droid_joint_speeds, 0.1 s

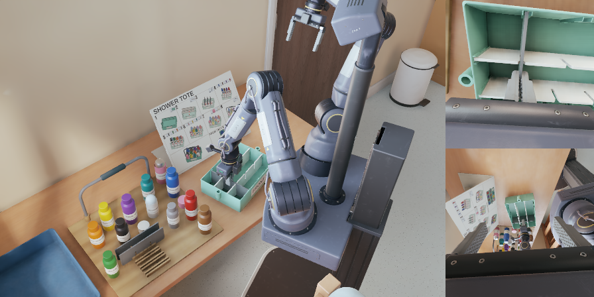R joints -27 -10 -59 81 -4 101 -112, 279 -443 470, 8 38 -92, -98 21 0, 110. L joints -54 67 -31 110 34 23 -3, 367 -2 63, 0 0 -100, -12 -99 0, 3. Torso joints 592. Base. Camera -168 1067 1412, 33 -63 -70, -89 -46 0

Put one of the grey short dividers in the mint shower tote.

[0.00, 0.00, 0.00, 0.00, 0.00, 0.00, 0.00, 0.00, -0.01, 0.01, -0.01, -0.01, 0.00, 0.02, 0.01, 0.87, 0.000, 0.000, 0.000, 0.00]
